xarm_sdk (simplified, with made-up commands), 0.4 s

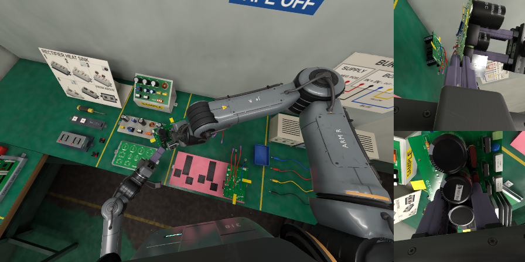R 403 62 240, 34 37 -87, -87 -22 -43, 34. L 342 143 205, 73 -68 0, -34 -36 87, 2. Base. Camera 211 -7 817, 31 -4 -95, -14 -99 0
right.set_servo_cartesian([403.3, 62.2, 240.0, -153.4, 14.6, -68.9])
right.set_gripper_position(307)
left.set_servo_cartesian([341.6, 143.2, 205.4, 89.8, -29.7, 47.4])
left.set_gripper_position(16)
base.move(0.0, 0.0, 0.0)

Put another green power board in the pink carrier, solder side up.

right.set_servo_cartesian([403.4, 62.5, 240.7, -153.3, 14.5, -68.9])
right.set_gripper_position(505)
left.set_servo_cartesian([342.0, 143.3, 205.2, 89.8, -29.7, 47.4])
left.set_gripper_position(0)
base.move(0.1, 0.2, 0.0)
